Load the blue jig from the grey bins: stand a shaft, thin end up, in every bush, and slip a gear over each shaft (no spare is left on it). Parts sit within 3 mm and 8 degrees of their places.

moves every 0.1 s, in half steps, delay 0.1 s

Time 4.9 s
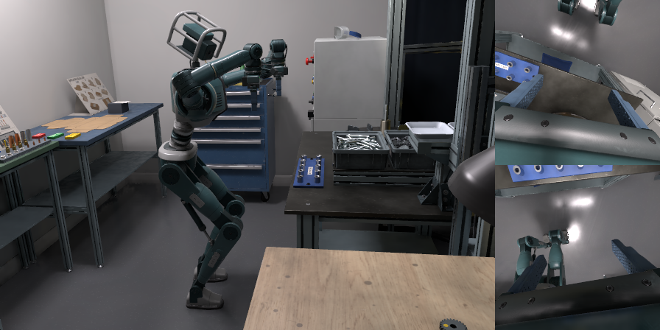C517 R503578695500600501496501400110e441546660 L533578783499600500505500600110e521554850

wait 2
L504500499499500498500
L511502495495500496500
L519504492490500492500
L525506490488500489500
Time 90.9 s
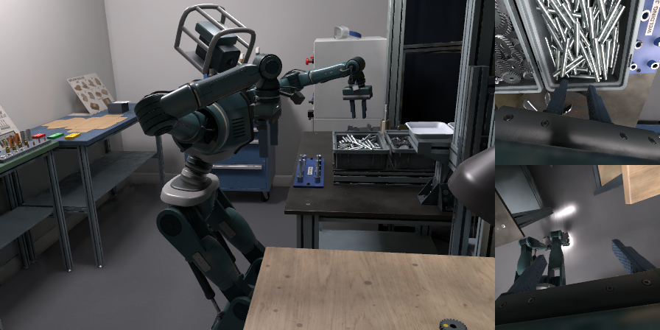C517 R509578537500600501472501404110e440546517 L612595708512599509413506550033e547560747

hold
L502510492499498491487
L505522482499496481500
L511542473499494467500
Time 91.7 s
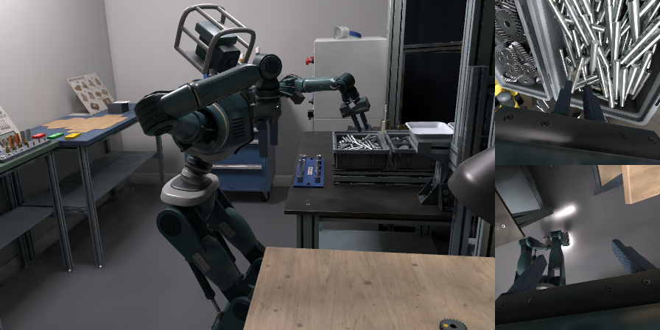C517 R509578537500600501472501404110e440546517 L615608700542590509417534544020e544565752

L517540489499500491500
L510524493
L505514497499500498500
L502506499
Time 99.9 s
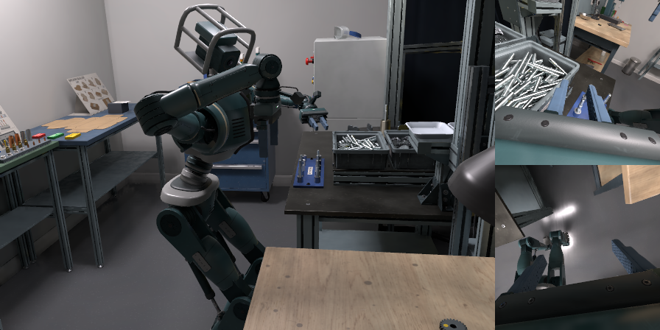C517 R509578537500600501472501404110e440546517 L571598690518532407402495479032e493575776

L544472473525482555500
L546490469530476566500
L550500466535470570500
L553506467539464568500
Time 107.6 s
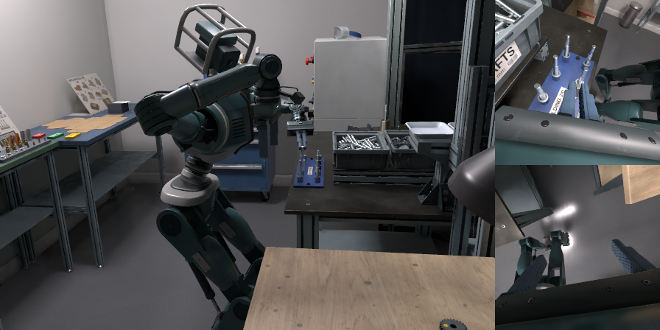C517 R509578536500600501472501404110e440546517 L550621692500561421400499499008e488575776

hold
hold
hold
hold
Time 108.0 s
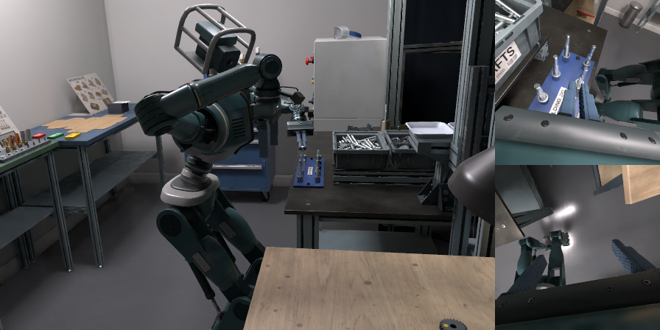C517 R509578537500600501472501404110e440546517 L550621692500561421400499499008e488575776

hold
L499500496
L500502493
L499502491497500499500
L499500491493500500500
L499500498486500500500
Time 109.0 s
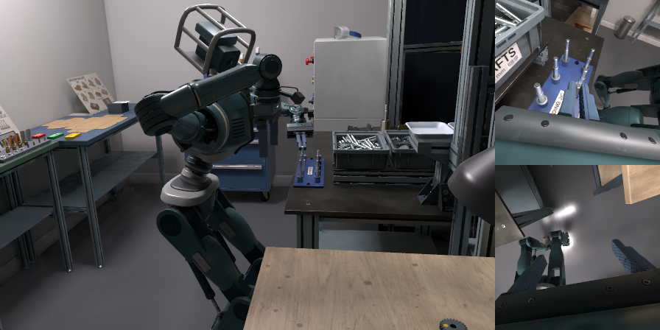C517 R509578537500600501472501404110e440546517 L550621692501551414400499499009e486577775

L500502510481500501500
L498502508
L499502506
hold
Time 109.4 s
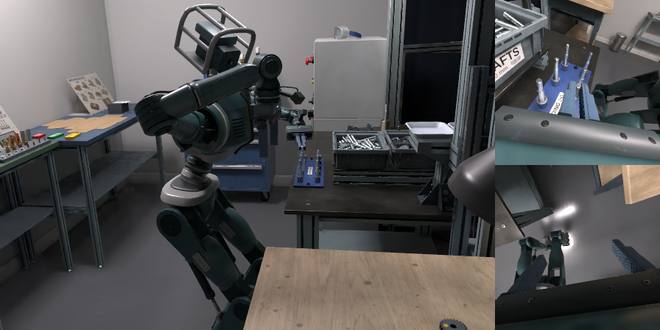C517 R509578537500600501472501404110e440546517 L550621695501540408400499499008e484578775

hold
hold
L499504503
L499506506
L499508506
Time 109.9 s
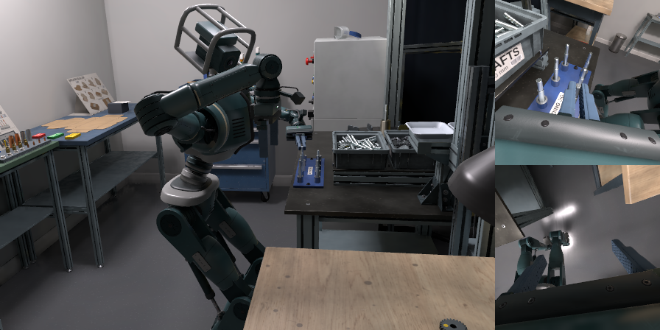C517 R509578536500600501472501404110e440546517 L550622695501540408400500499008e484578775

L499510506
L499512503501502502500
L499512503
L499510503
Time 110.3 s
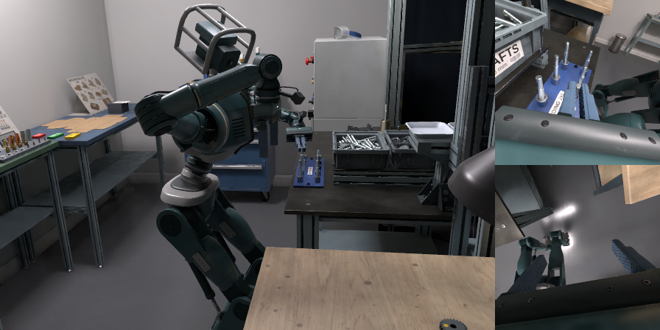C517 R509578536500600501472501404110e440546517 L550624695500539408400499499008e485579775

L499510503
L499510503
L499512503
L498512501
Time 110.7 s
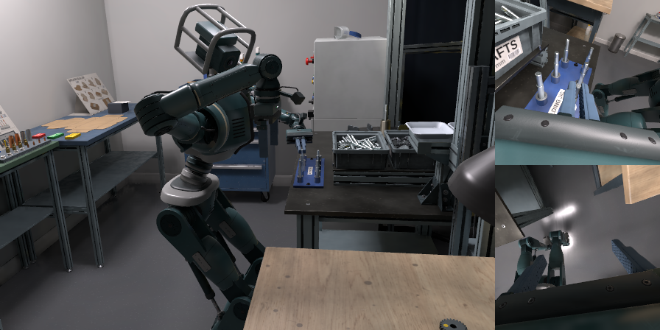C517 R509578536500600501472501404110e440546517 L550625695500539408400499500008e486579775

L498512501
hold
L500500500500500500500
hold
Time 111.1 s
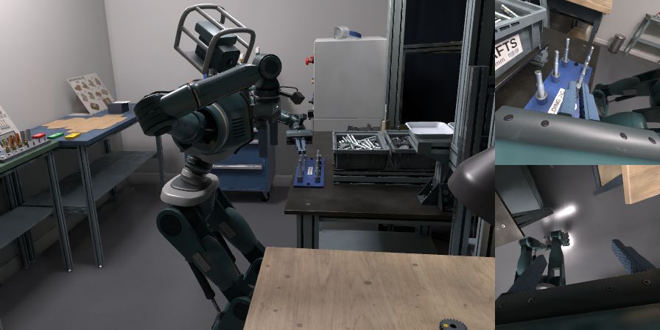C517 R508578536500600501472501404110e440546517 L550626695500538408400500500008e486579775

hold
hold
hold
L500500500500500500524
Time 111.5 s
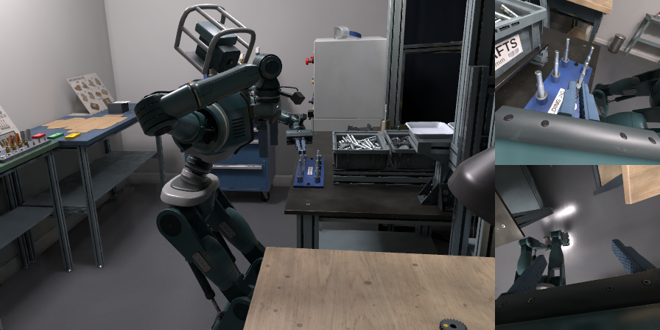C517 R509578537500600501472501404110e440546517 L550626695500538408400500500008e486579775

hold
hold
hold
hold
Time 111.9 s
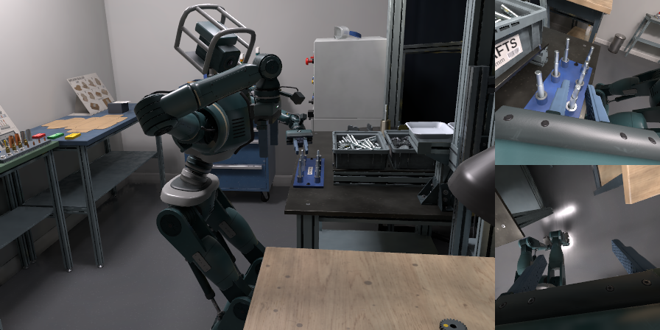C517 R509578537500600501472501404110e440546517 L550626695500538408400500500032e486578775

hold
L500496500501500502500
L500480500502500503500
L502456499506496508500
L504430499516490523500
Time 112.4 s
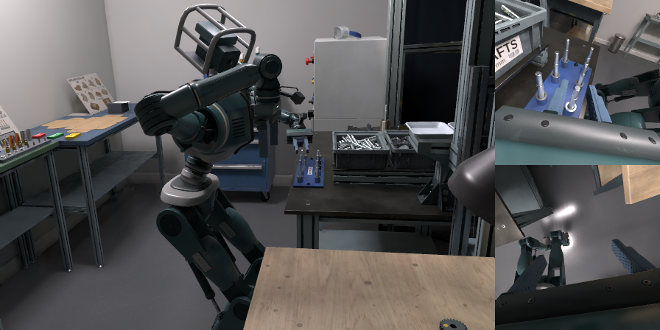C517 R509578537500600501472501404110e440546517 L550624695500539408400499500032e486578775

L508412497527482540500
L515414490535474551500e530478501
L522424483540470555500
L539438471542464556500
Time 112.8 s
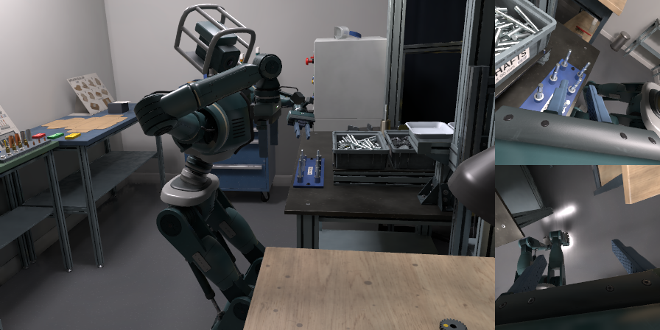C517 R509578537500600501472501404110e440546517 L553606694498558419406470481032e491573776

L554454461544458555500
L566470451546450554500
L576486441549444551500
L583498437553438546500
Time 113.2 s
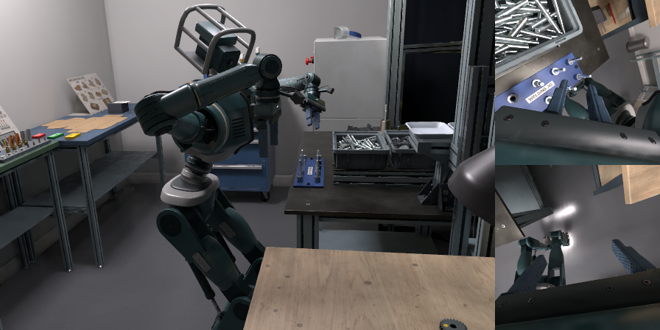C517 R509578537500600501472501404110e440546517 L563597687493578438430452447032e513570772

L586504435556434540500e653476394
L586508437556430532500e629464384
L581510441556430525500e608458374
L569510451548440518500
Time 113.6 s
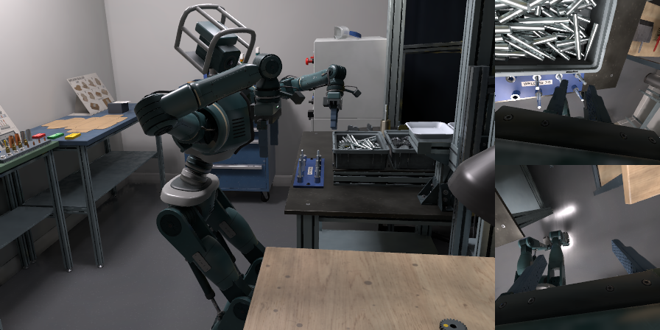C517 R509578537500600501472501404110e440546517 L581597673489594469478467408032e546566751

L550508464536456510500
L530506480522474504500
L513504494510488500500
hold
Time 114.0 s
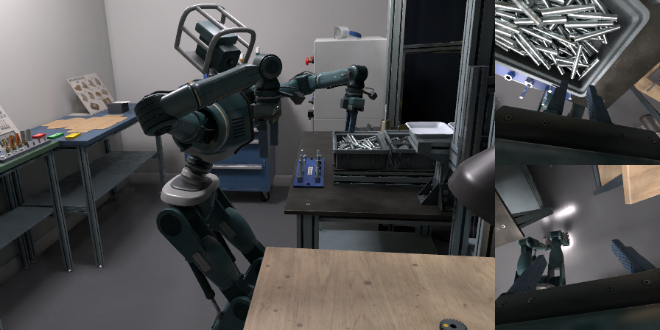C517 R509578536500600501472501404110e440546517 L592599665486599492513494401032e558560731

hold
hold
L503516505497502502487
L507536507493504504500
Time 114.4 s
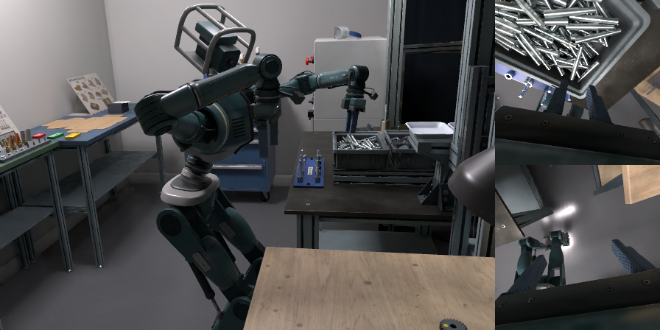C517 R509578537500600501472501404110e440546517 L592599665487599493514494401032e558560730

L508562509489506505500
L509576506489508505500
L506572501492506503500
L504560495495502503500
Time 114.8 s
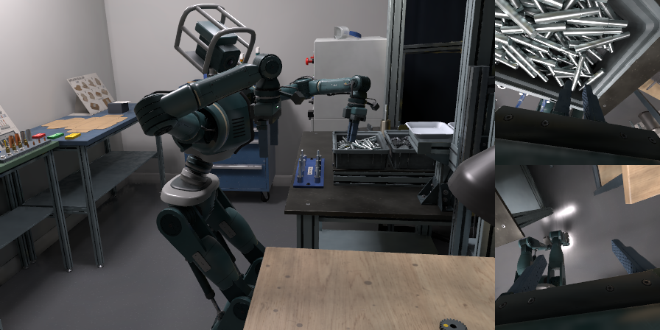C517 R509578537500600501472501404110e440546517 L594611666483598487510488401019e558566733

L501538494
L501522497500500500500
hold
L500508500500500500481
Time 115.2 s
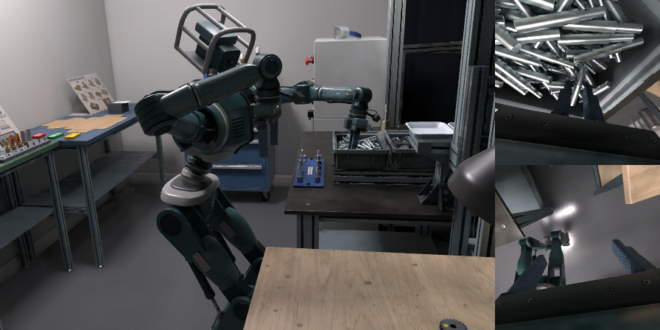C517 R509578537500600501472501404110e440546517 L594619666482597485510486401020e558570733

hold
hold
hold
hold
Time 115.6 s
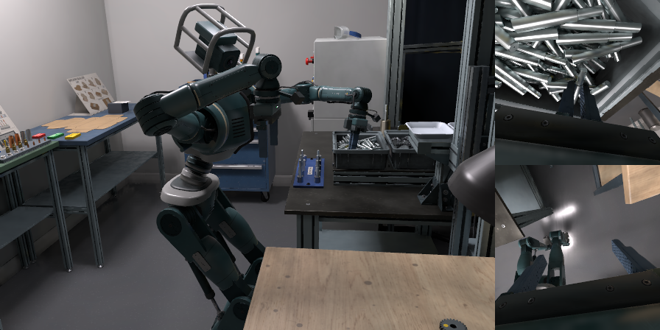C517 R508578536500600501472501404110e440546517 L594619665482597484509486401011e558570733

L499500503
L499490503
L501468504501490502500
L502448503499478503500
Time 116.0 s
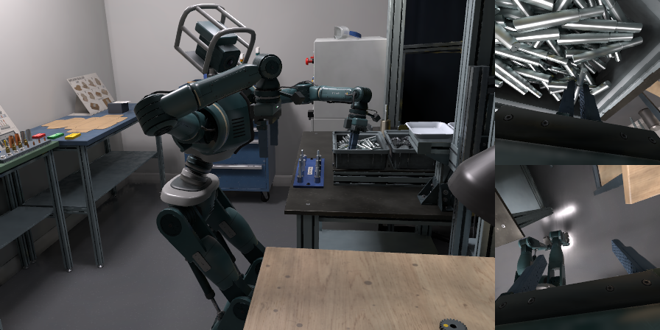C517 R509578537500600501472501404110e440546517 L594619666482597485510486401011e558570733

L504436507499456506500
L505436511500434510500
L508436519498416516500
L510440525498408518500e478476532
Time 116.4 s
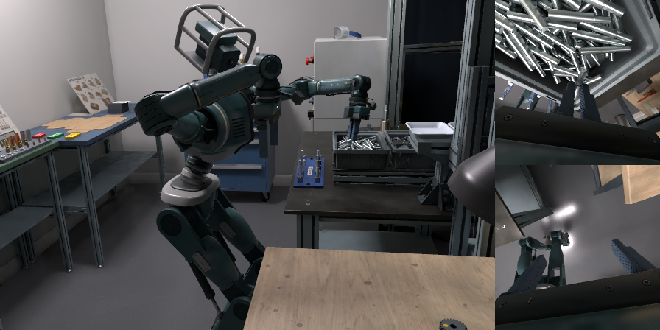C517 R509578536500600501472501404110e440546517 L595606667483596479540487409011e556566736

L512448533497408521500e476478533
L511456534497416521500
L510468529498436518500
L508480519498458511500
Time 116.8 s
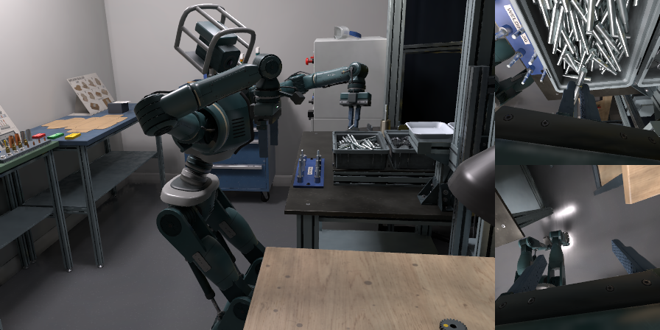C517 R509578537500600501472501404110e440546517 L597595674487594467588496454011e552562742

L504490509499478506500
hold
hold
hold
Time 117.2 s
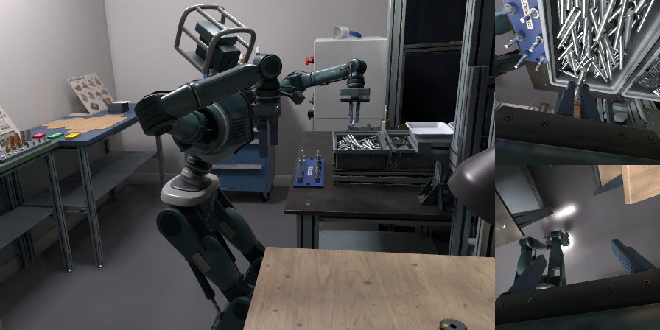C517 R509578537500600501472501404110e440546517 L598592676489593464596501472011e550561744

L494498509496512493500
L483492521489524483500
L470486537482542469500
L459482550476558458500
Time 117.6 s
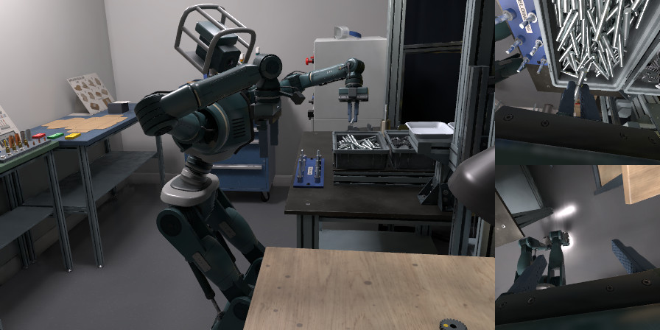C517 R509578536500600501472501404110e440546517 L597592678491592462593494464011e548562748

L452480557475566449500
L449480561476568444500
L448482562479568440500
L448486562481566436500
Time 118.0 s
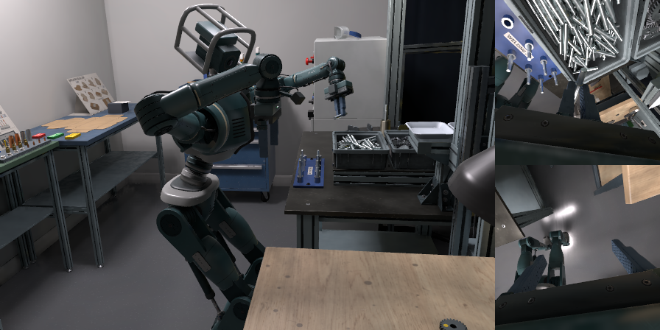C517 R509578537500600501472501404110e440546517 L587588690503585447559456433011e531567763

L448496562485564431500
L449506561488562429500
Re500500500 L456526553491558426500e384522525
L466546542492554423500e391528513
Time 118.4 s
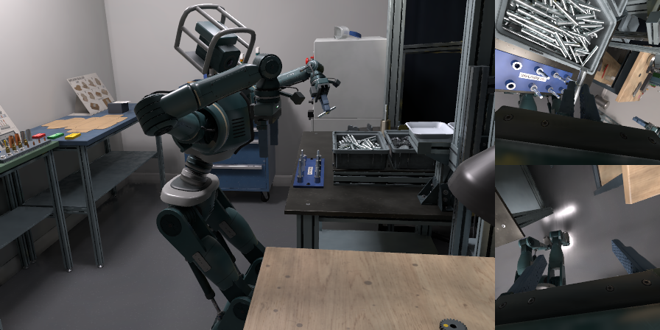C517 R509578537500600501472501404110e440546517 L575587704516572432487433427011e499572775

L477562530493552422500e405528506
L485570520498548422500e425528500
L492576510500542418500e445540494
L498580504502538417500
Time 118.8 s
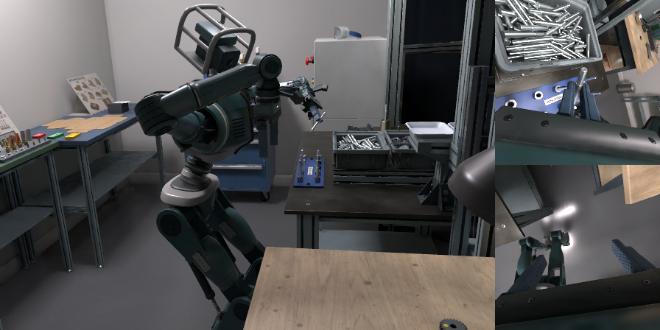C517 R509578537500600501472501404110e440546517 L570600710527556422430455444011e483579775

L500584500504530427500
L500584500504522445500
L500574500502514467500
L498564501503506486500e502522496
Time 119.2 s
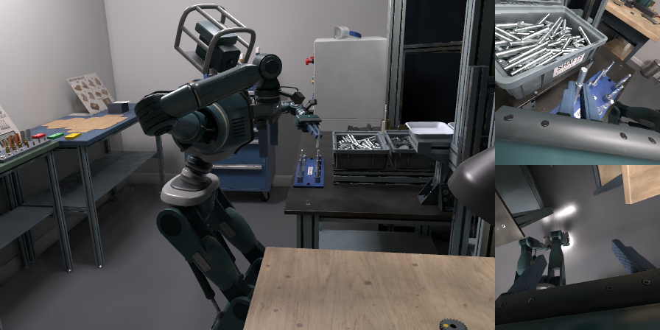C517 R509578537500600501472501404110e440546517 L570616710534543416409493459011e479585774

L498544501502502496500
L500526500
L500510500
hold
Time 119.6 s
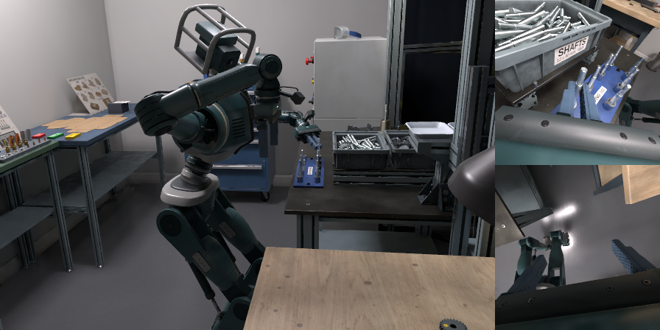C517 R509578537500600501472501404110e440546517 L570626711534542416408499462011e479589773

hold
L500502500
L500506500497500499500
L500508500496500498500
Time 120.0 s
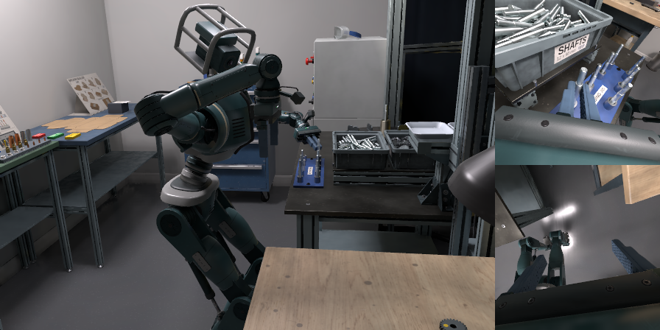C517 R509578537500600501472501404110e440546517 L570627710534542416408499462011e479588773

L500508500
L500508500
L500506500
L500506500
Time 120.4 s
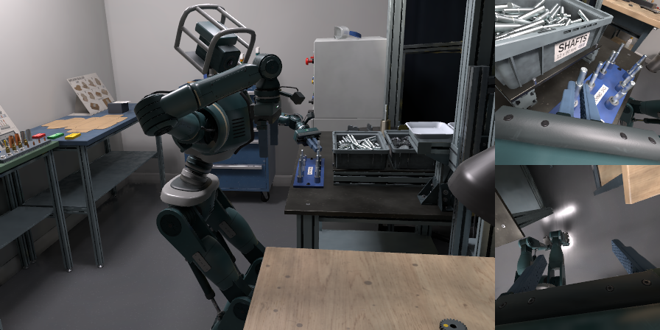C517 R509578536500600501472501404110e440546517 L570628710535540415408499462011e480590773

L498508501
L498508501
L500508500
L500508500
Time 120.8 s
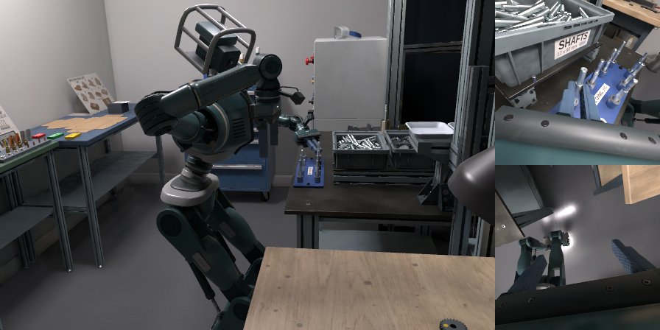C517 R509578536500600501472501404110e440546517 L570630710535540415408499462011e480590773

L500508500500500500500
L498510501
L498510501
L500510500
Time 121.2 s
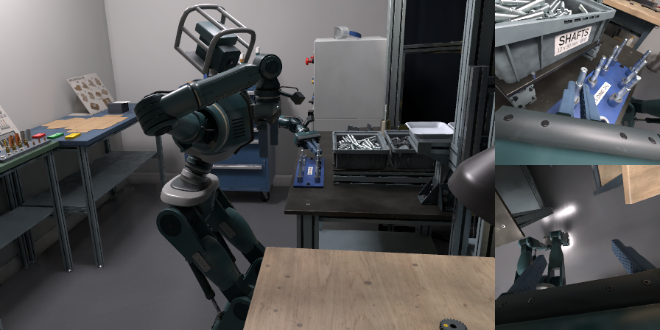C517 R509578536500600501472501404110e440546517 L570632710535540415408500462011e480590773

L500510500
L500508500
L500508500
L500508500
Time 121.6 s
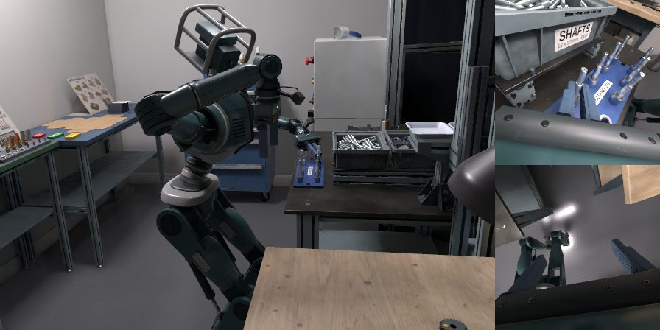C517 R509578537500600501472501404110e440546517 L570634710535540415408499462011e481591773

hold
hold
L500500500
L500500500500500500500
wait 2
L500500500500500500522
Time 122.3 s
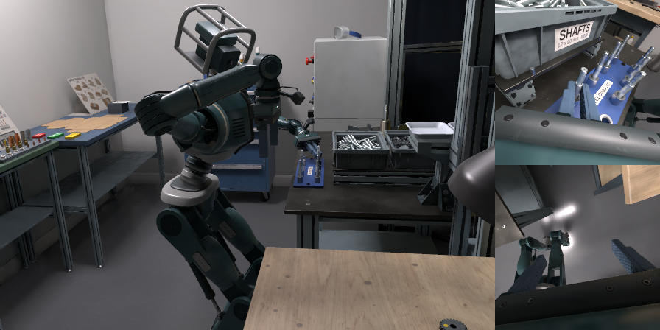C517 R509578537500600501472501404110e440546517 L570634710535540415408500462011e481591773

hold
hold
hold
hold
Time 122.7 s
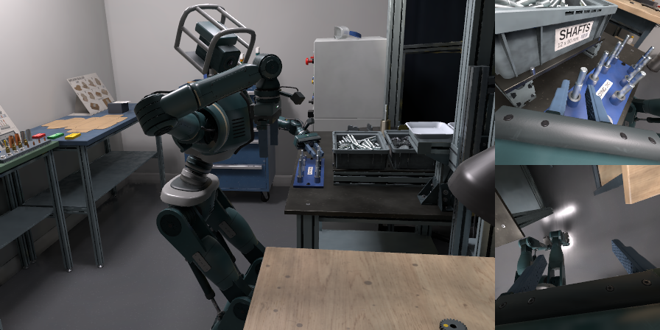C517 R509578537500600501472501404110e440546517 L570634710535540415408500462033e481591773

L500492500
L500478500
L499454498
L501430497
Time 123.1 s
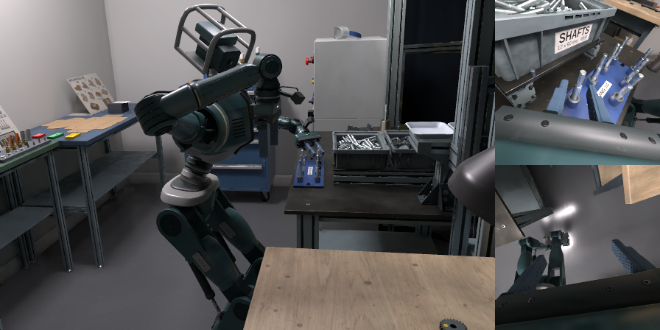C517 R509578537500600501472501404110e440546517 L570631710535540415408499462033e480589773

L504414495
L507408493e499486503
L514408485503500501500e512486504
L520414479507500500500e526480507
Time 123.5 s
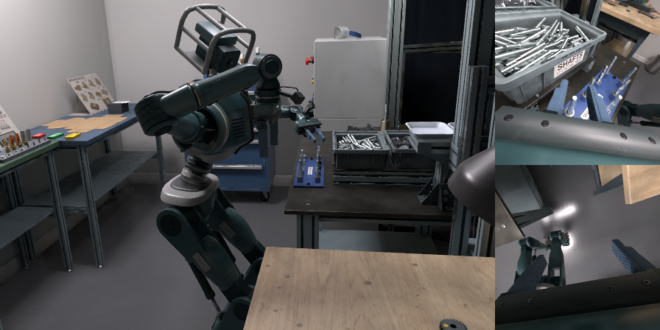C517 R509578536500600501472501404110e440546517 L571615709535540415408500462033e479586774

L530432470521502503500e554466509
L540454463538506503500e585454508
L547476456554510505500e614448500
L551494454563510508500
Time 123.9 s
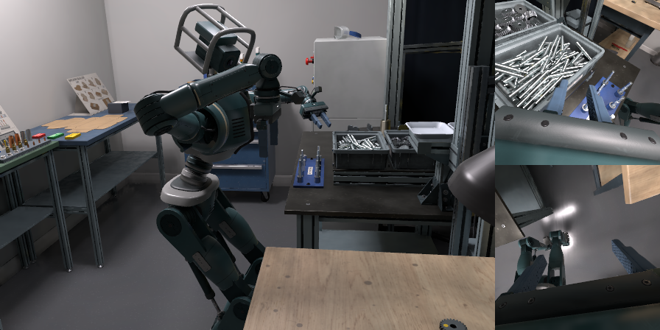C517 R509578537500600501472501404110e440546517 L578600702531558425406506466033e497577775

L554504451567512510500
L554508451570514511500
L552510453568516512500
L552510455568518515500e642442399
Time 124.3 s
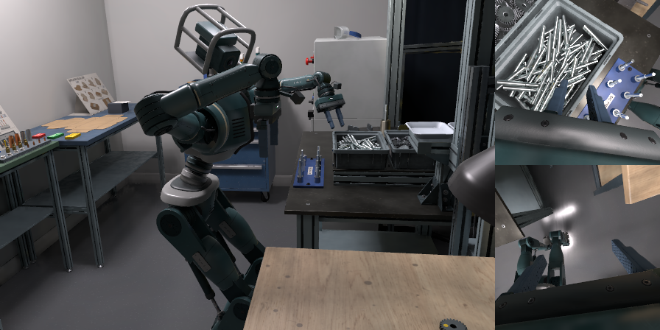C517 R509578537500600501472501404110e440546517 L590601692519589459403512480033e530566763

L550508456566520518500e629438379
L549506458561518519500
L537506465550516517500
L525504476533512514500
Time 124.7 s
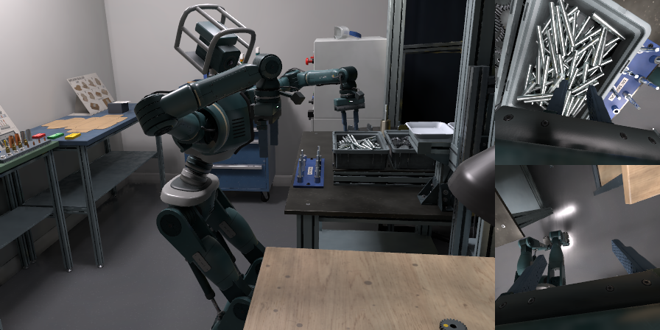C517 R509578536500600501472501404110e440546517 L600603683504600502400504498033e553555738

L514502488519506507500
hold
hold
L501516494497498499485
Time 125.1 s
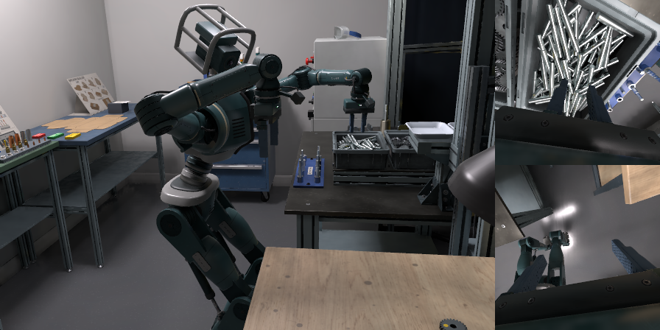C517 R509578536500600501472501404110e440546517 L603603680500599515400499502033e556554732

L502536484496498501500
L501560480496496501500
L501576480494494499500
L500574486
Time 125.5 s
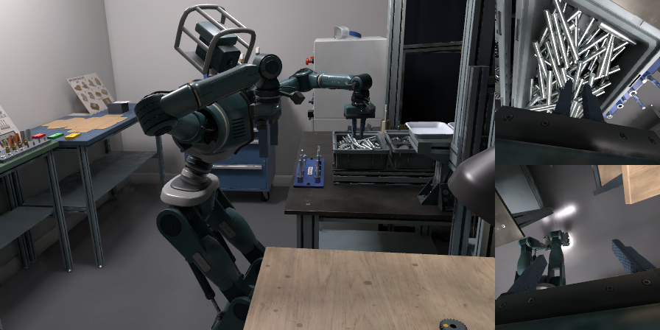C517 R509578536500600501472501404110e440546517 L603610678499599512400499500018e557557731

L500558493497498499500
L501538497
L500524500
hold
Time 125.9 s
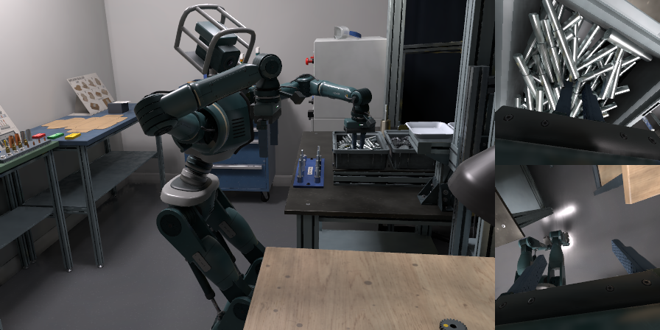C517 R508578537500600501472501404110e440546517 L603622676500599510400500498018e558562731

L499508496498500501483
L499502496
hold
hold
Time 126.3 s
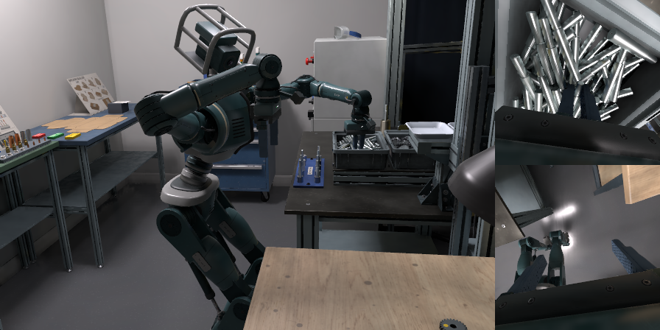C517 R509578537500600501472501404110e440546517 L603623676500599510400500497009e558563731

L498504497498502501500
L499500498491504501500
L502492496484504501500
L505478489479504502500
